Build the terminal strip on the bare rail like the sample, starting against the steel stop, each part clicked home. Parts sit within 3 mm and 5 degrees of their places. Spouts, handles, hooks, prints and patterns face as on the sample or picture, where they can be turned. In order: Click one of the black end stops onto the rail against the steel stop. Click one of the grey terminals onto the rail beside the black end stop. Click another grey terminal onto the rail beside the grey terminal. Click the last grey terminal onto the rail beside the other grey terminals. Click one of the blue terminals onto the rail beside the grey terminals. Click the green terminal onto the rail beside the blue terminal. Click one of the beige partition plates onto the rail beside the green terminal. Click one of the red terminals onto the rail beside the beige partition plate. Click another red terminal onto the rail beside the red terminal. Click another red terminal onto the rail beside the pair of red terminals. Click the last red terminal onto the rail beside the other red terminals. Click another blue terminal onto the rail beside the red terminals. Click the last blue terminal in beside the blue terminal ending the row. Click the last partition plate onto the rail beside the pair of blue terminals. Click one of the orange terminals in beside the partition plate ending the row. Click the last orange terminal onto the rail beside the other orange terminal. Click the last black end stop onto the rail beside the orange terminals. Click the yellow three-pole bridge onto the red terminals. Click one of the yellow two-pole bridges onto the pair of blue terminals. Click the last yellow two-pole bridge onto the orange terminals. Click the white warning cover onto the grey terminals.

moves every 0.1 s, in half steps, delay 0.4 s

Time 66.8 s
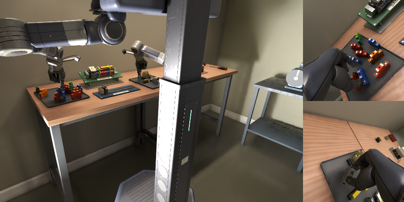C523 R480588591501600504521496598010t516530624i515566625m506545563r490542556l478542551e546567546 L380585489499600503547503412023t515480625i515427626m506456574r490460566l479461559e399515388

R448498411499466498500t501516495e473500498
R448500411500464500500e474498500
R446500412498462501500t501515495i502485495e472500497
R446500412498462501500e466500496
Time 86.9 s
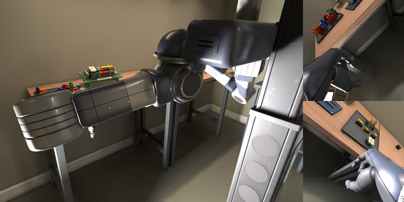C523 R550601535500600500436500577024t515520624i515574625m507544575r491540566l479539560e627585480 L437614422499600503547503412023t515480625i515427626m506456574r490460566l479461559e456544321

R502540501e499540502 L501540498e499542502
R501540498e500540500 L501540498e499542502
R501536498e499538502 L501536498e499538502
R501538498e500540500 L501538498e499540502
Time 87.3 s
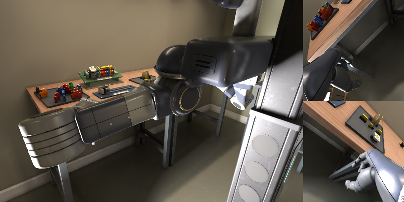C523 R550610535500600500436500577024t515520624i515574625m507544575r491540566l479539560e627594480 L437623422499600503547503412023t515480625i515427626m506456574r490460566l479461559e456553321

R501538498e499540502 L500538500e499540502
R501538498e499540502 L500538500e499540502
R501538498e499540502 L501538498e499540502
R501542498e500542500 L501542498e499542502
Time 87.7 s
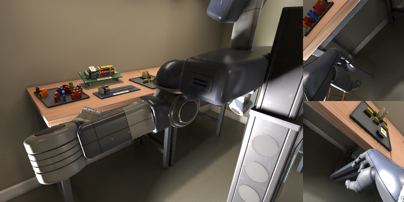C523 R550618535500600500436499577024t515520624i515574625m507544575r491540566l479539560e627603480 L437632422499600503547503412023t515480625i515427626m506456574r490460566l479461559e456561321

R501540498e500540500 L501540498e499542502
R501540498e500540500 L503538500e499540502
R501538498e499540502 L503538500e499540502
R502540501e499540502 L500540500e499542502
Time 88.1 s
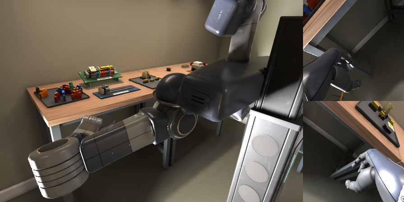C523 R550627535500600500436499577024t515520624i515574625m507544575r491540566l479539560e627612480 L437641422499600503547503412023t515480625i515427626m506456574r490460566l479461559e456570321

R500538500e499540502 L500540500e499540502
R501538498e499540502 L501536498e499538502
R501532498e501536506 L501532498e500536500
R503524500e500530507 L501524498e500530500
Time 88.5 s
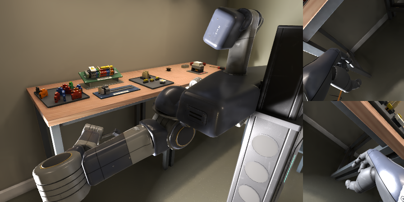C523 R550636535500600500436500577024t515520624i515574625m507544575r491540566l479539560e627621480 L437650422499600503547503412023t515480625i515427626m506456574r490460566l479461559e456579321

R501516498e499520504 L501516498
hold
hold
hold
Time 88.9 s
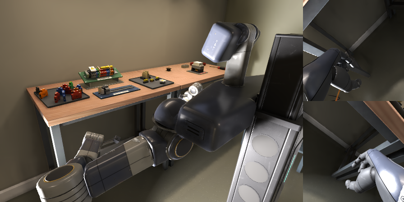C523 R550644535500600500436500577024t515520624i515574625m507544575r491540566l479539560e627629480 L437657422499600503547503412023t515480625i515427626m506456574r490460566l479461559e456588321

hold
hold
Re477524490
R500500500e455544480
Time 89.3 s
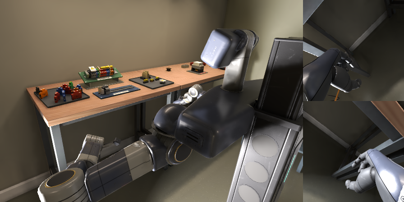C523 R550646535500600500436499577024t515520624i515574625m507544575r491540566l479539560e627632481 L437660422499600503547503412023t515480625i515427626m506456574r490460566l479461559e456590321

Re444546478 L500500500
Re446538479
Re449534478
Re449530478
Re449524481
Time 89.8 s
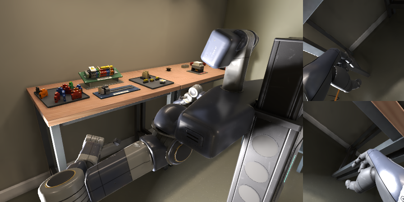C523 R550646535499600500436499577024t515520624i515574625m507544575r491540566l479539560e622636479 L437660422499600503547503412023t515480625i515427626m506456574r490460566l479461559e456590321

Re451520482
Re451518482
Re452514484
Re455512483
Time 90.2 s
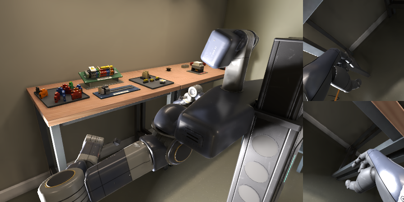C523 R550646535499600500436499577024t515520624i515574625m507544575r491540566l479539560e611644474 L437660422499600503547503412023t515480625i515427626m506456574r490460566l479461559e456590321

Re455508483
Re455506483
Re455504486
R501500498t500501500i499499500e458504486
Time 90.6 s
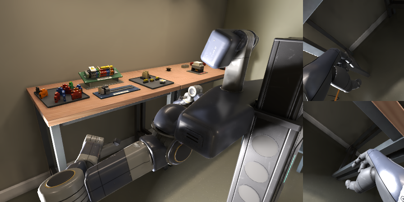C523 R550647535500600500436500577024t515520624i515574625m507544575r491540566l479539560e600648470 L437660422499600503547503412023t515480625i515427626m506456574r490460566l479461559e456590321

R503506490e476508482
R504514478500498500500i500499500
R507526458500496500500
R510540437500494500500
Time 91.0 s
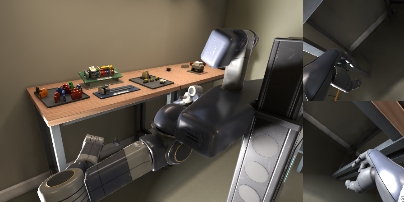C523 R550646535499600500436499577024t515520624i515574625m507544575r491540566l479539560e590649467 L437660422499600503547503412023t515480625i515427626m506456574r490460566l479461559e456590321

R511552420499490502500
R512558411500488503500
R512560408499488502500
R512560408499486502500
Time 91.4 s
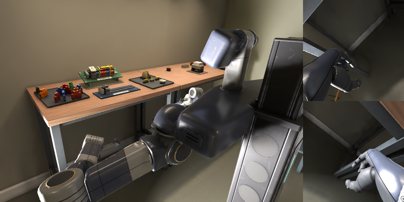C523 R550650530500600500435500576023t515520624i515573625m507544575r491540566l479539560e589652461 L437660422499600503547503412023t515480625i515427626m506456574r490460566l479461559e456590321

R512560408498482503500
R514560410498480503500
R514560410498478503500
R514562410498476503500
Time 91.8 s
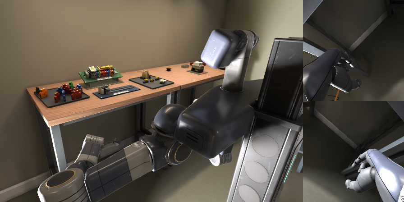C523 R553662511499600500429499570023t515521624i515573625m507544575r491540566l479539560e596658439 L437660422499600503547503412023t515480625i515427626m506456574r490460566l479461559e456590321

R514562410498474503500
R514560410496474502500
R512560408496476502500
R512562408498476503500
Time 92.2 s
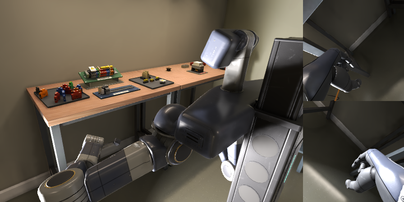C523 R555675491497600499419498559023t515521624i515573625m507544575r491540566l479539560e604656414 L437660422499600503547503412023t515480625i515427626m506456574r490460566l479461559e456590321

R515562408499476502500
R514560410497476500500
R512560408496478502500
R514560410498480503500e530458467
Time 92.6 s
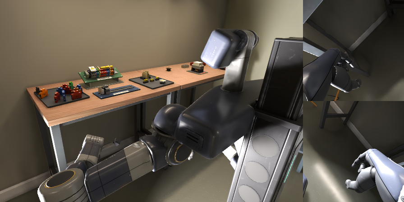C523 R558689471496600496410498543023t515521624i515573625m507544575r491540566l479539560e611647394 L437660422499600503547503412023t515480625i515427626m506456574r490460566l479461559e456590321

R514560410499482502500e526460472
R512560408497484500500e527464481
R512562411497486500500e527470488
R513566414499488502500e522478494
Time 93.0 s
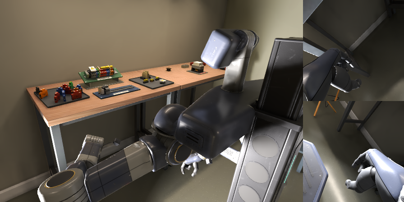C523 R560702451495600493403497526023t515521624i515573625m507544575r491540566l479539560e620637383 L437660422499600503547503412023t515480625i515427626m506456574r490460566l479461559e456590321

R511572423499492502500e516492502
R509574436499494502500e510506510
R507568455
R504560475500496500500
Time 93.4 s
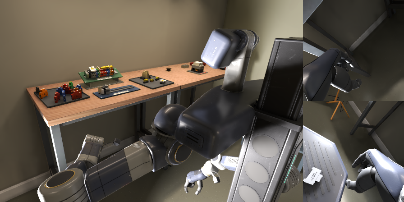C523 R563716431496600491401497514023t515521624i515573625m507544575r491540566l479539560e626629378 L437660422499600503547503412023t515480625i515427626m506456574r490460566l479461559e456590321

R503544490500498500500
R500526497
R500512500
hold
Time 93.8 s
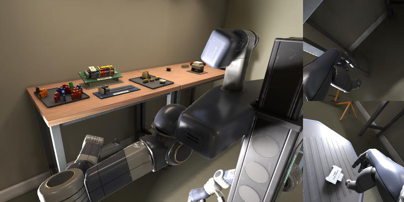C523 R565730418495599490400496509023t515521624i515573625m507544575r491540566l479539560e628629380 L437660422499600503547503412023t515480625i515427626m506456574r490460566l479461559e456590321

hold
hold
Ri500501501
Rt500493501i499508502
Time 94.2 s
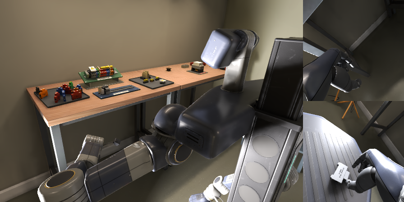C523 R565738416496599490400496508023t515521624i515573625m507544575r491540566l479539560e628633383 L437660422499600503547503412023t515480625i515427626m506456574r490460566l479461559e456590321

Rt500482501i499518501
Rt500476500i500527498
Rt501476498
Rt500483497i501514497
Rt500491498
hold
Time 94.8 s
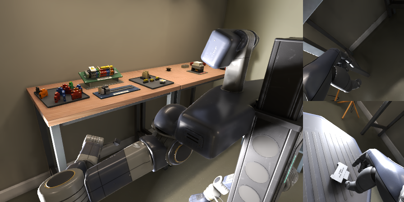C523 R565738416496599490400496508035t515513626i514582627m507544575r491540566l479539560e628633383 L437660422499600503547503412023t515480625i515427626m506456574r490460566l479461559e456590321

hold
hold
hold
hold
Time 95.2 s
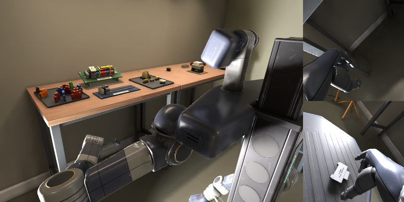C523 R565738416496599490400496508071t515488623i515605624m507544575r491540566l479539560e628633383 L437660422499600503547503412023t515480625i515427626m506456574r490460566l479461559e456590321

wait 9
R501500498t500505502i500488502
R501502498503500500500t500511501i500482497
Rt500512501i500484495
R500500497t500511500i500487486
R500500497501500498500i501488486
Ri501489490
R500502500503500500500t500501497i501497496
R500502500503500500500t500506493i500497499
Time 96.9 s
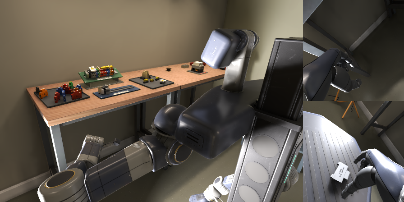C523 R565739416496600492400497508055t515496624i515587622m507544575r491540566l479539560e628632383 L437660422499600503547503412023t515480625i515427626m506456574r490460566l479461559e456590321

R501502498503500500500t501512485
R501500498503500500500t501511484
R501502498t501509489
R500502500503500500500t499497502i500498499
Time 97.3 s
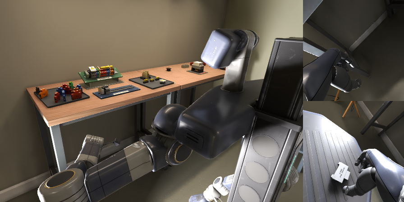C523 R565739415497600493400497508041t515504624i516575608m507544575r491540566l479539560e627632382 L437660422499600503547503412023t515480625i515427626m506456574r490460566l479461559e456590321

Rt499502501i501495498m500500498r499500498l500500498
R501500498501500498500t500502498i500499500m499500500r499500500l500501500
R501500498501500498500t501508494i501497499m500500498r500500498l500500499
R501502498503500500500t501510495i501494498m500500497r500500497l500500498
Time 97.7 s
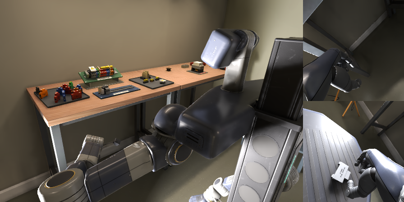C523 R565739415497600494400498508026t516517608i516573608m507544575r491540566l479539560e627632382 L437660422499600503547503412023t515480625i515427626m506456574r490460566l479461559e456590321

R501502498503500500500t500501500i499503501m500500501r500500501l500500501
Rt500498501r500500502
R501500498503500500500t500496501i499506502
R500502497
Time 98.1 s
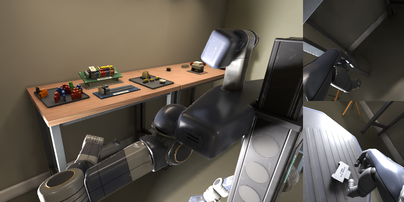C523 R565739415498600496400499508022t516520607i517570607m506544574r490540565l479539559e627632381 L437660422499600503547503412023t515480625i515427626m506456574r490460566l479461559e456590321

R500502497501500498500
R500502500501500498500
R501500498503500500500
R501500498
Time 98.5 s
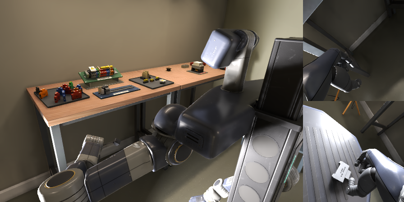C523 R565740415499600498400499508021t516522606i517572608m506544574r490540566l478539560e627631381 L437660422499600503547503412023t515480625i515427626m506456574r490460566l479461559e456590321

hold
hold
hold
hold
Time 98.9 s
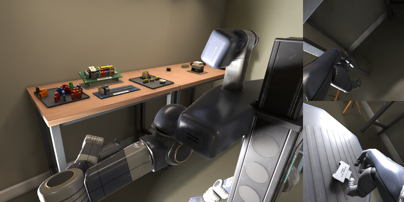C523 R565740414500600500400500508022t516521606i517573608m506544575r490540566l478539560e627631381 L437660422499600503547503412023t515480625i515427626m506456574r490460566l479461559e456590321

R502502501
hold
hold
R500500500
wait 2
R502508501
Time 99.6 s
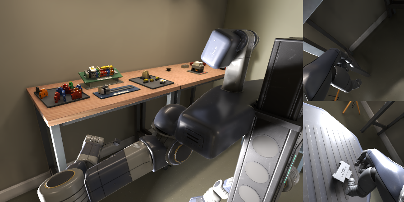C523 R565740414500600500400500508022t516521606i517573608m506544575r490540566l478539560e627631381 L437660422499600503547503412023t515480625i515427626m506456574r490460566l479461559e456590321

R502516504
R501524506501498498500
R501528506
R500526503
R500518500
R501512498
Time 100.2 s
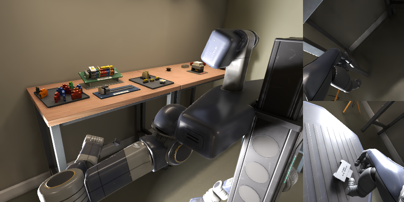C523 R565743415500600500400500508022t516521606i517573608m506544575r490540566l478539560e627632382 L437660422499600503547503412023t515480625i515427626m506456574r490460566l479461559e456590321

R500508500
hold
hold
Rt501504500i501496500
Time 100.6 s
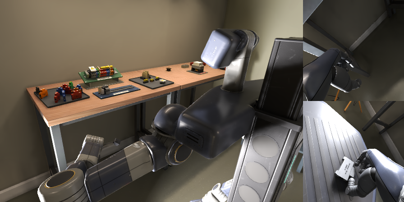C523 R565748415500600500400500507022t516521606i517573608m506544575r490540566l478539560e626636385 L437660422499600503547503412023t515480625i515427626m506456574r490460566l479461559e456590321

Rt501505500i501495500
Ri501495500
Ri500495500
Ri500495500
Rt500502500i500495500
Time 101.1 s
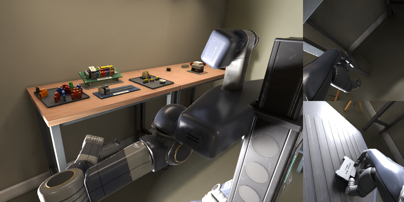C523 R565748415500600500400500507021t517522606i517572608m506544575r490540566l478539560e626636386 L437660422499600503547503412023t515480625i515427626m506456574r490460566l479461559e456590321

Rt500503500i500500499
Rt500500499i501498499m500500499l500500499
Rt500502499i501496498m500500497r500500497l500500497
Rl501500497
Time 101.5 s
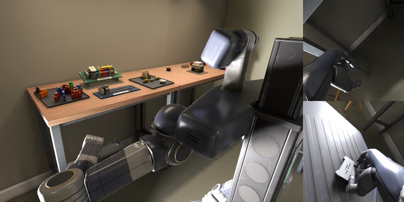C523 R565748415500600500400500507014t517526606i517566608m506544575r490540566l478539560e626636386 L437660422499600503547503412023t515480625i515427626m506456574r490460566l479461559e456590321

Rt500503499i500496499m500500497r500500497
Rt500503499i500495499m500500497r500500497l501501498
Rm500500497l500500498
Ri501495498m500500497r500500497l500500498
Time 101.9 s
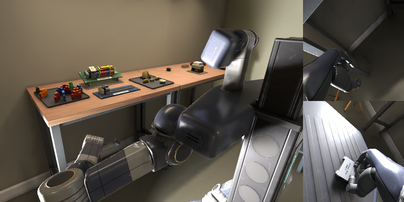C523 R565748415500600500400500507013t517527606i518564608m506544573r490540565l478539559e626636386 L437660422499600503547503412023t515480625i515427626m506456574r490460566l479461559e456590321

Rm500500497r500500497l500500498
hold
R502494501m500500497r500501498l500501498
R502486501
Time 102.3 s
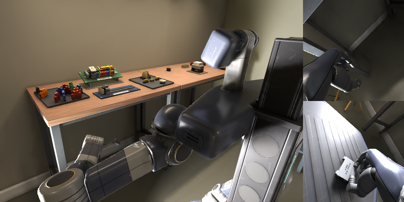C523 R565748415500600500400500507012t517528607i517564608m506544569r490540562l479540556e626636386 L437660422499600503547503412023t515480625i515427626m506456574r490460566l479461559e456590321

R500482500
R500482500m500501499r500501499
R501480498
R501482498
